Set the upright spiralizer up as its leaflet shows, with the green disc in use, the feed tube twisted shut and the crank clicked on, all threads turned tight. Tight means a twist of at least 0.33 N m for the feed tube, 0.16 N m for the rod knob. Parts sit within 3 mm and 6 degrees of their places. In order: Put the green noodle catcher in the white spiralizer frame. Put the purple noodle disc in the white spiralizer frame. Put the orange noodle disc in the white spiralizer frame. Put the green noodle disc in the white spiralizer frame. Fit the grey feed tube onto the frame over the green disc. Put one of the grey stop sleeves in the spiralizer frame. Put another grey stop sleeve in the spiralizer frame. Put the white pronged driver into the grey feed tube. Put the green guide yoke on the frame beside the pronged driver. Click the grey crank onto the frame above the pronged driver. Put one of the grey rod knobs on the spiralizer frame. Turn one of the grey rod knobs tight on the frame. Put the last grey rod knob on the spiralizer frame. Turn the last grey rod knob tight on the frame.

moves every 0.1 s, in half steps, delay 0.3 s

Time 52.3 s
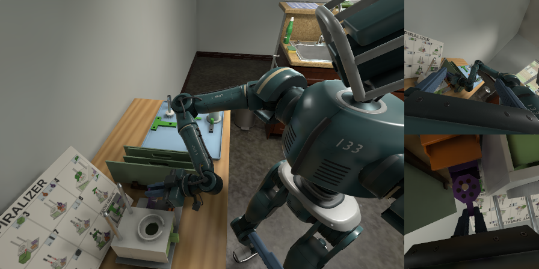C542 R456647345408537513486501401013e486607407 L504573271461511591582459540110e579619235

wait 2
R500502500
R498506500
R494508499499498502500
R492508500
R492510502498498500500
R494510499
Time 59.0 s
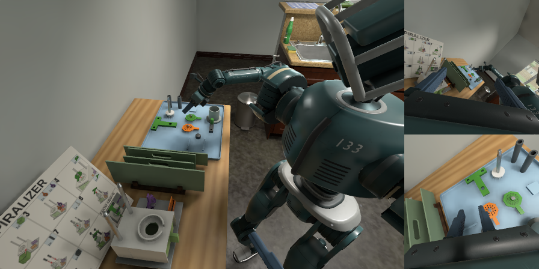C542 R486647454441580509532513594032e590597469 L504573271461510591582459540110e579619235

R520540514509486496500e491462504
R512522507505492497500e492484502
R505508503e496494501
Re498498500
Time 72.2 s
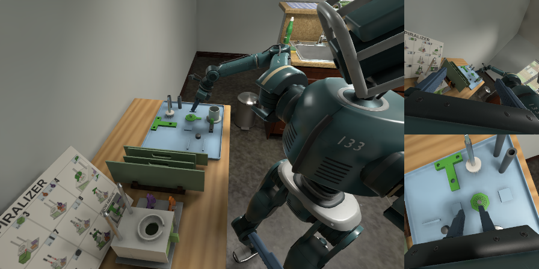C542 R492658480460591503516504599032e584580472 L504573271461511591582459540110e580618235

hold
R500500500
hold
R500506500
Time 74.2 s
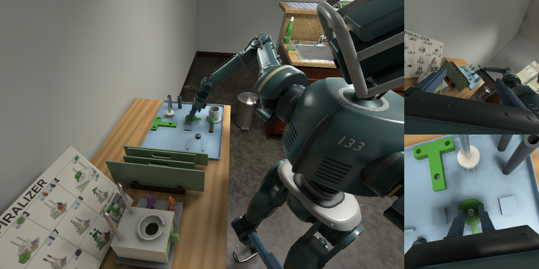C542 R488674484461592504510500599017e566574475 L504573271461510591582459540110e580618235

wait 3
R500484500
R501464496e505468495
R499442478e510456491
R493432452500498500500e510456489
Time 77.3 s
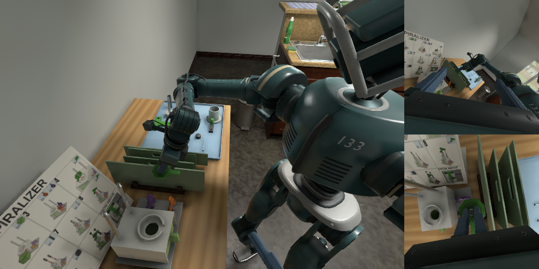C542 R467633345461592504509499600012e486596416 L504573271461511591582459540110e580618235

R489528412
R493534436
R496534466
R497528488
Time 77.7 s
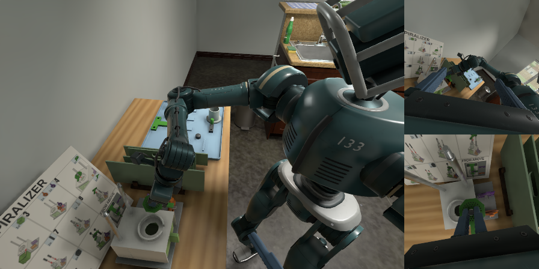C542 R464637324460592504509499600012e484597394 L504573271461511591582459540110e579618235

R500516498
hold
R500502500
hold
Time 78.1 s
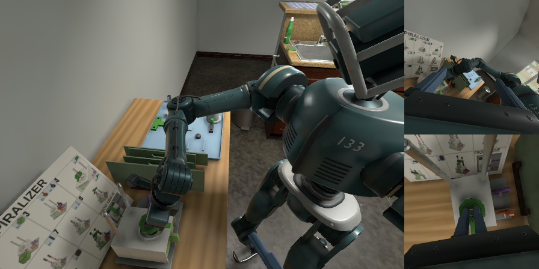C542 R463644318460591503508500600012e484600391 L504573271461511591582459540110e579618235

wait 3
R500502500
R500506500
R498510500
R498512500
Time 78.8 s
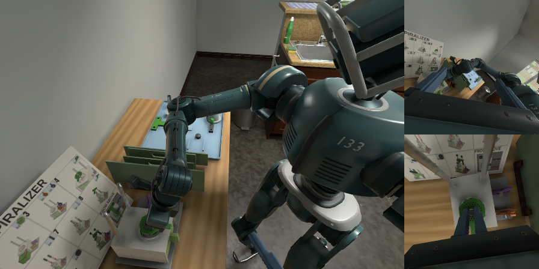C542 R463644318460592503508500600012e484600391 L504573271461510591582459540110e580618235

R498512500
R498512500
R498512500
R500512500502500500500
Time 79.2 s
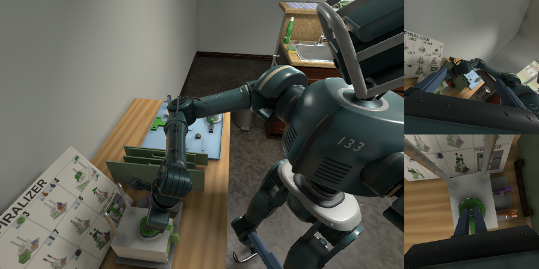C542 R463646318460592503508500600012e485601391 L504573271461510591582459540110e580618235

R500512500
R500512500
R500510500
R500510500
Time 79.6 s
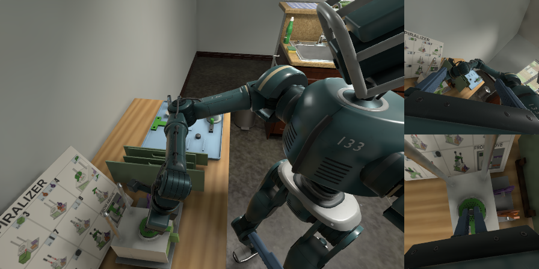C542 R463649318460592504508499600012e485602390 L504573271461511591582459540110e580618235

R500508500
hold
hold
R500502500500500500522
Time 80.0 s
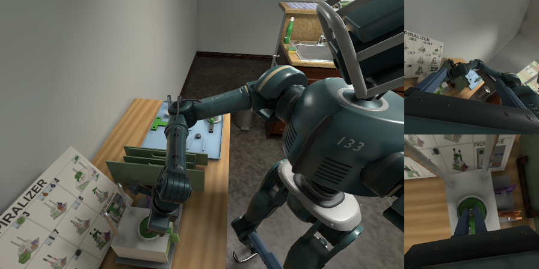C542 R463651318460592504508499600012e485603391 L504573271461511591582459540110e580618235

hold
hold
hold
hold
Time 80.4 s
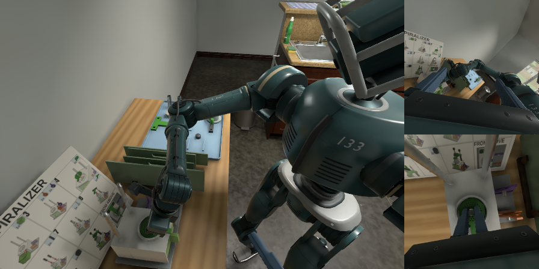C542 R463651318460591504508499600023e485603391 L504573271461510591582459540110e580618235

hold
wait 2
R508484498
R516462500500502500540
R528436514498504500540
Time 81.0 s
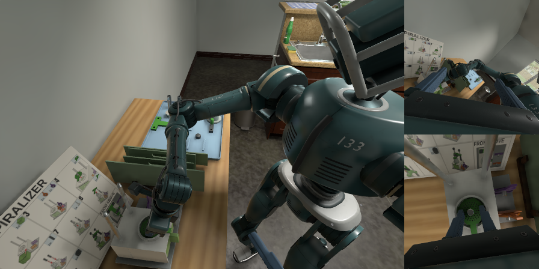C542 R463651318460591504508499600034e485603391 L504573271461511591582459540110e580618235

R537426534498506499540e490458527
R530448575495512495533e490456570
R520478610494518493500
R514498628494520491500
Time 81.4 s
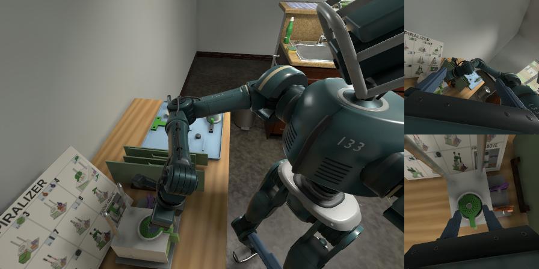C542 R468640321460592504511501599058e484598393 L504573271461510591582459540110e580618235

R515502630491522490500
R515504630491522490500
R513502631494522491500
R515500630496522491500
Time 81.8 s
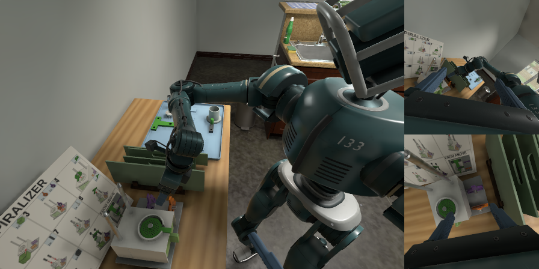C542 R472637346466594503524506597082e486596418 L504573271461510591582459540110e580618235

R517500630494522491500
R521502629494522491500
R525502628494524491500
R530500624496522491500
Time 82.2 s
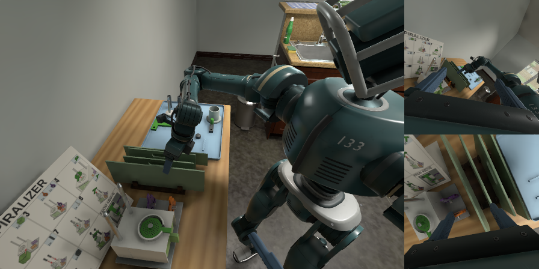C542 R476637373472596503540509591082e499593445 L504573271461510591582459540110e580618235

R534500624496522491500
R535502621496522491500
R538504623496522491500
R540504622496522491500e639456532
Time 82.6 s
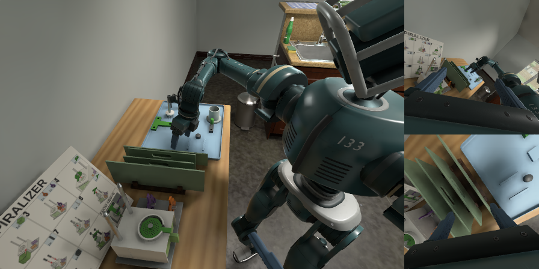C542 R482637400478598502555510583082e524583467 L504573271461510591582459540110e580618235

R539504620496522491500
R541508620496522491500
R544510621498522490500
R545514619498522490500
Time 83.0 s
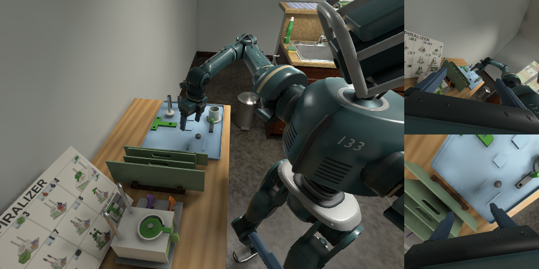C542 R491638429486599501570509571082e554573475 L504573271461510591582459540110e580618235

R548520616498522492500e581486485
R552526613498522492500e570496485
R555532608498520492500e558500486
R555536600500518492500e542498488
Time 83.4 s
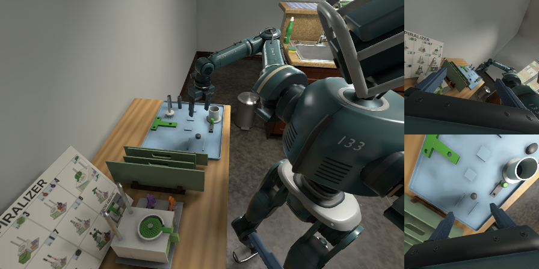C542 R501641452492600501579506560082e574568473 L504573271461510591582459540110e580618235

R555538590501518494500e536504489
R546534573501516494500
R538528557499512496500
R526520541499508496500
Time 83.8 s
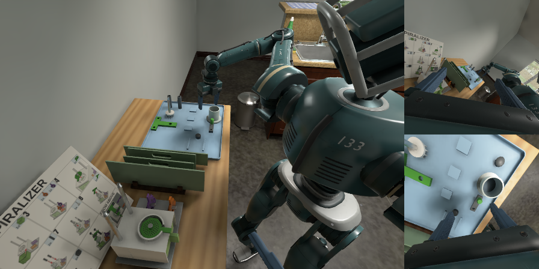C542 R513648473497600500587502549082e585568470 L504573271461510591582459540110e580618235

R517514527
R507506513502502500500
hold
hold
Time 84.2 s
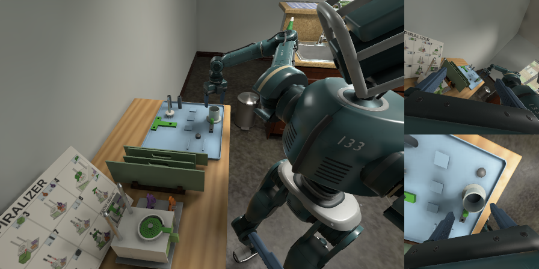C542 R520653483500600500590500543082e587569470 L504573271461510591582459540110e580618235

R500500500
hold
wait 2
R500514500
R500528502
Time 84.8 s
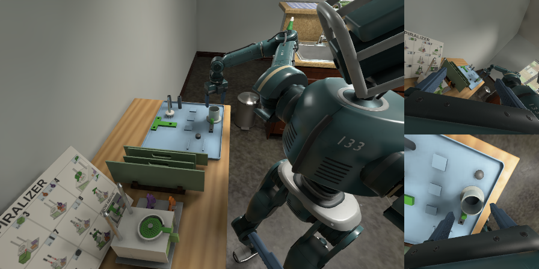C542 R520653483500600500591500542082e588569469 L504573271461510591582459540110e580618235

R500538502
R500542502
R500536502
R498524500498500500500
R498512500
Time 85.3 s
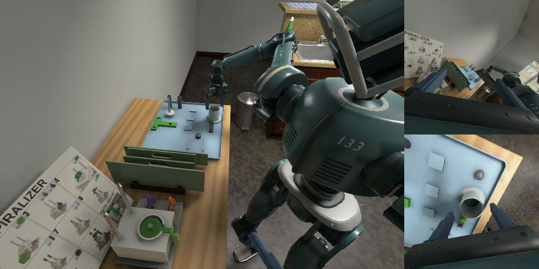C542 R520660483500600500591500543082e585571471 L504573271461511591582459540110e580618235

hold
hold
R502498500500500500460
R502498500500500500460
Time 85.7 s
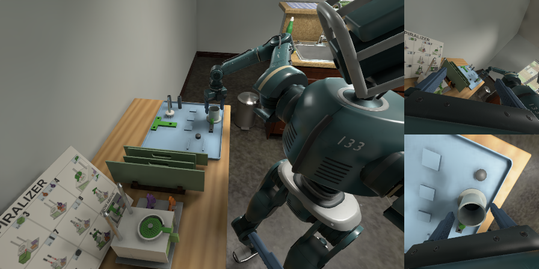C542 R520664484500600500590500543082e584573471 L504573271461511591582459540110e580618235

R500500500500500500460
R500500500500500500460
R500500500500500500460
R500500500500500500490
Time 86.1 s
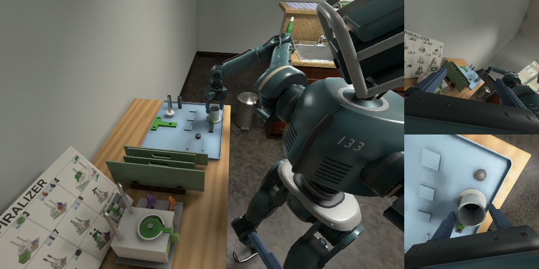C542 R520664484500600500590500543065e585573471 L504573271461510591582459540110e580618235

R500500500500500500490
R500500500500500500490
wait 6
R500482500
R500460498e513488493
R498438484500496500500e516480490
R495426464501490498500e514472488
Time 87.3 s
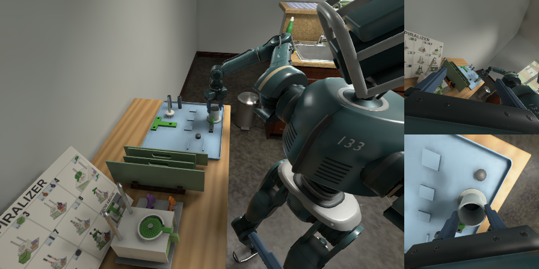C542 R520664484500600500590500543058e585572471 L504573271461511591582459540110e580618235

R489432431501482498500e506470490
R482446399500476500500e501482496
R479452386500472500500
R480454381498470499500
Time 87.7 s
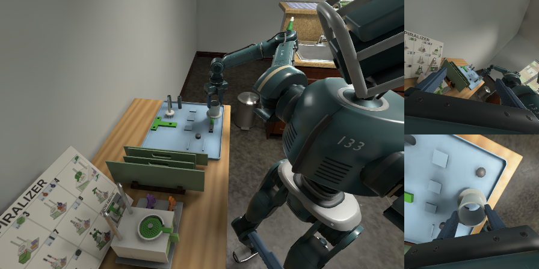C542 R519650479500600501588499547058e588567469 L504573271461510591582459540110e580618235

R480456381498470499500
R480456383500470500500
R480454383500470500500
R480454383498470499500e414516521
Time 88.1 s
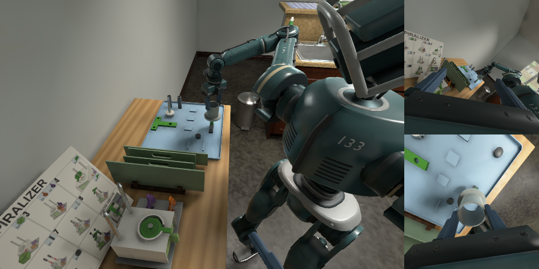C542 R514640454501600500577499564058e583564470 L504573271461510591582459540110e580618235

R478456384498470499500e394526521
R476456384498470500500
R476454384500470500500
R479454386500470500500
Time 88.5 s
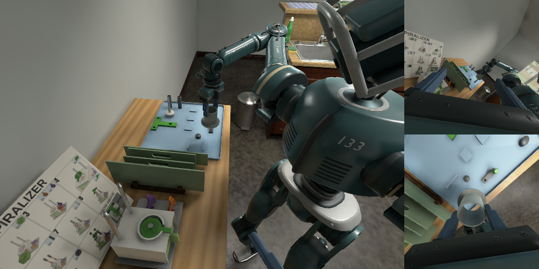C542 R509630429501600501561499579058e566566474 L504573271461510591582459540110e580618235

R478460392498472500500
R480466400498474500500
R485476397498472499500e336584408
R489486385498464499500e350564382
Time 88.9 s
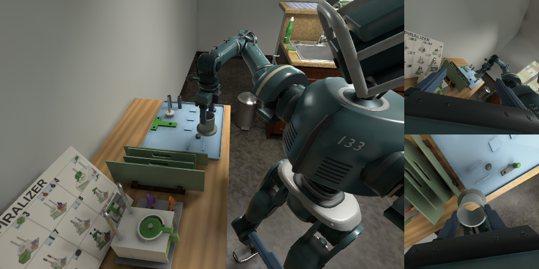C542 R504620405500600501542499591058e531577470 L504573271461511591582459540110e580618235

R481498379500458500500e376528378
R464512383500458500500e411496394
R445518390498462500500e437472410 Le499502502
R430520396498466500500e451468417
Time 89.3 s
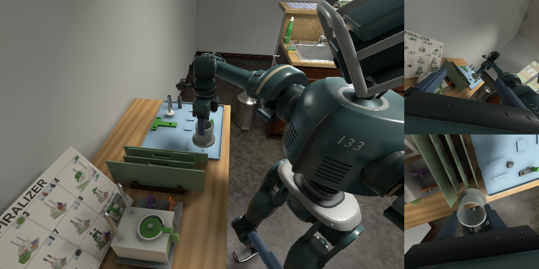C542 R501616381501600500520500598058e500590447 L504574271461511591582459540110e580618235

R424520397498468500500e459472415 Le500502502
R425520395496468501500e466480409
R429520392496468501500e470492402
R433522391496470501500
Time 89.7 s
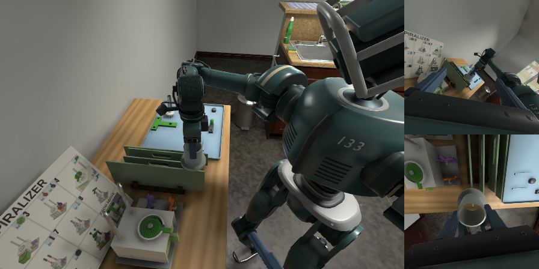C542 R487620356501600501490499599058e488584427 L504573271461511591582459540110e579619235

R435524392496470501500
R438524398498472500500
R446526414498476500500
R459530434496482501500
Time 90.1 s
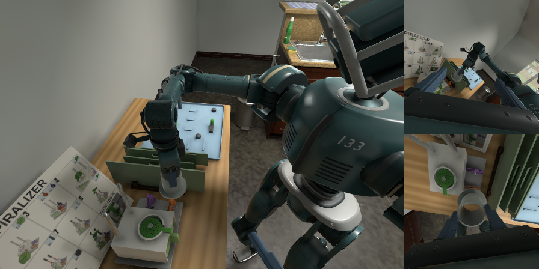C542 R474624336501600501470500595058e483584405 L504573271461511591582459540110e579619235

R471534458496488501500
R485532479498494500500
R492524494
R498512500
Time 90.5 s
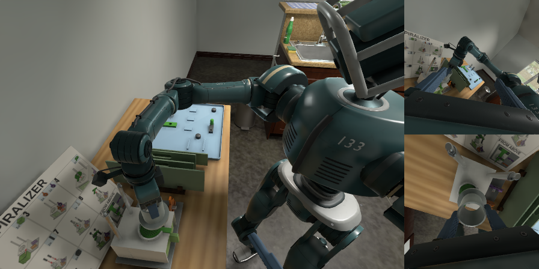C542 R465629319501600501455500589058e483586390 L504574271461511591582459540110e579619235

hold
hold
hold
hold
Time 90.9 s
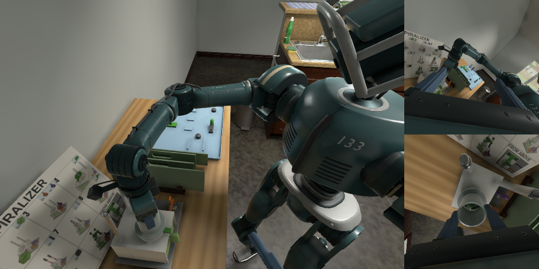C542 R463633318501600500454500589058e483587389 L504573271461511591582459540110e579619235

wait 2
R498502500
R498506500
R499510502
R500512502
R500512502
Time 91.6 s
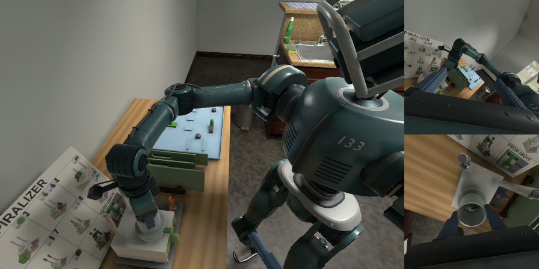C542 R463634318501600500454500589058e483588389 L504573271461510591582459540110e579619235

R498512500
R498512500
R500510500
R500510500
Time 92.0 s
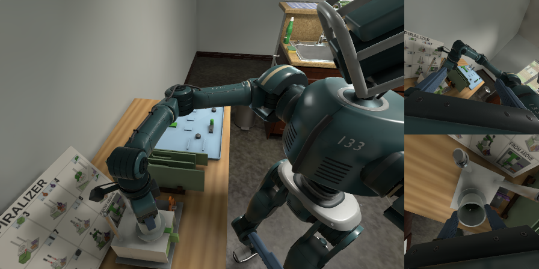C542 R463637318501600500454500589058e483589389 L504573271461510591582459540110e579619235

R498510500
hold
hold
R498508500500520500505e499494504
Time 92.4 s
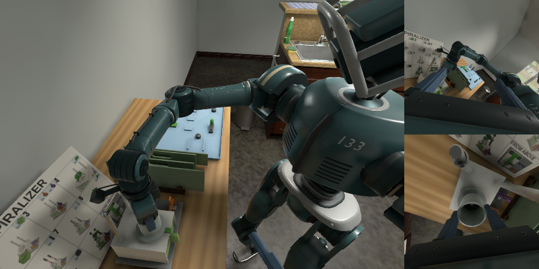C542 R463638318501600500454500589058e483590389 L505573271461510591582459540110e579618235

R498506500500542500500e499496502 Le503498497
R498506500502562500500
R498506500502578500500
R498506500502586500500
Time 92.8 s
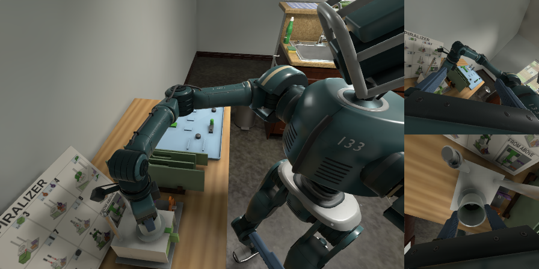C542 R463638318501600500467500594058e483589390 L505573271461510591582459540110e579619235

R498506500504588499500
R496506501503588497500
R496506501503588497500e500496500
R496506501503588497500
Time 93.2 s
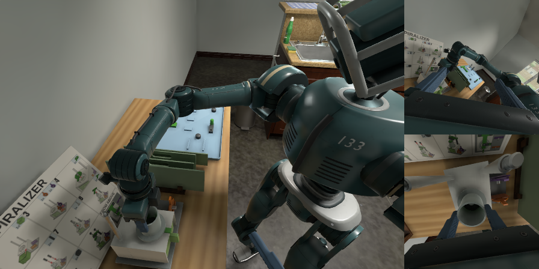C542 R463638318500600500525500597059e483590390 L505573271461510591582459540110e580618235

R496504501504588499500
R496504501504588499500
R496504501503588497500
R496504501503588497500
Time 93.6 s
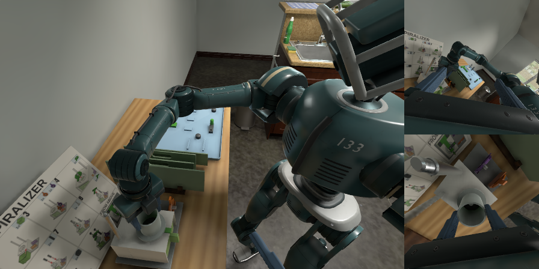C542 R463638318500600500577500564058e483590390 L505573271461511591582459540110e579619235

R496504499501590498500
R496504499501584498506
R496502499501574498504
R494502499502564500500
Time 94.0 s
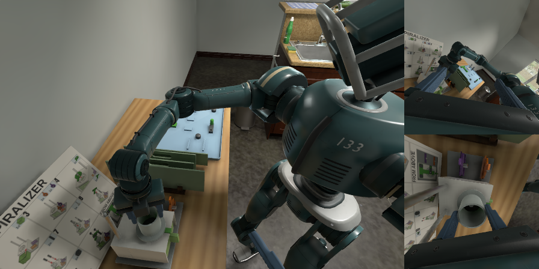C542 R463638318501600500600499501060e483591390 L505573272461511591582459540110e579619235

R494502499502552500500e501498498
R494502501501546498500
R494502499500542500506
R494502501500528498492
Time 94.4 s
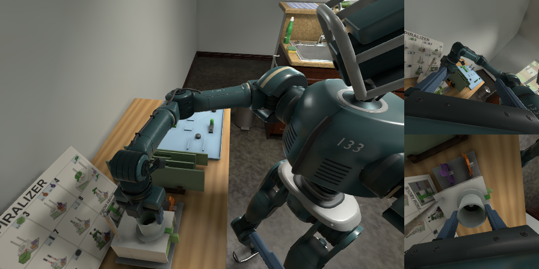C542 R463639318501600501594500466059e483592389 L505573271461510591582459540110e579618235

R495502503501512498504
hold
R495500503500504500504
hold
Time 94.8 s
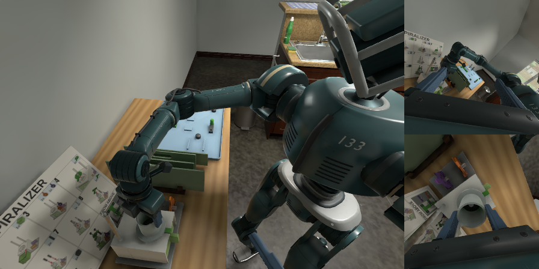C542 R463639318501600500586500450059e483592389 L505573271461510591582459540110e580618235

hold
hold
R495500503501520498490
R495500503501538498500
R495502503500552498500
